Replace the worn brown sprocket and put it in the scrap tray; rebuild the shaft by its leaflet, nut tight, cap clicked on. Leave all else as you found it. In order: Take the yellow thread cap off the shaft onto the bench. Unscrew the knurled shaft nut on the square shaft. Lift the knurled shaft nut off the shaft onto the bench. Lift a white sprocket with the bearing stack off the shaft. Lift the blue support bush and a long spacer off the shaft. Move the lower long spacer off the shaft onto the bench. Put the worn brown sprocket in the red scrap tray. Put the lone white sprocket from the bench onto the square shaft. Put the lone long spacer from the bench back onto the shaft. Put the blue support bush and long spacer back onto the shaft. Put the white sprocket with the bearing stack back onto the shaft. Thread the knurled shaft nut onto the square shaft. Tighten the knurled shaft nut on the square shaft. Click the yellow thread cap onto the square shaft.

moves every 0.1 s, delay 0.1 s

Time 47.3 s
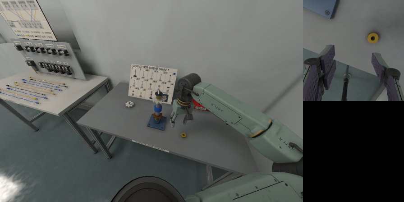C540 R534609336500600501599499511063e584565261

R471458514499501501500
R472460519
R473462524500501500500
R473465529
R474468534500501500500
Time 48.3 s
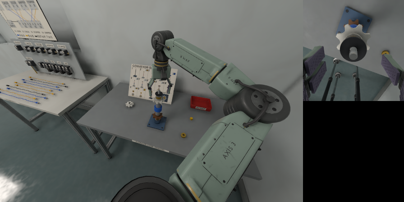C540 R509579362500600499600500509089e563545295

R500526504
R501523500
R501517500501501500470
R500512500
R500509500
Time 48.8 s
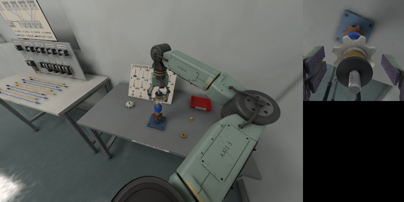C540 R508592365500600500600500509087e564550297

R500505500
hold
hold
R500498500
R500494500
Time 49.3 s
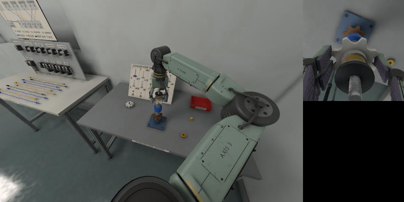C540 R508593365500600500600500509067e564551297

R500486500
R500479500
R500473500
R500471499
R500471500
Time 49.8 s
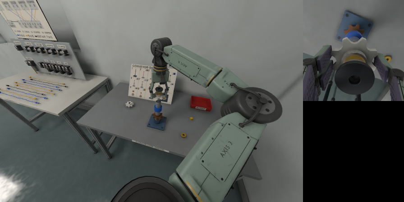C540 R508584365500600500600500509067e563548297

R500472500e492484499
R500472500
R501472501
R508478506
R517486513500502500500
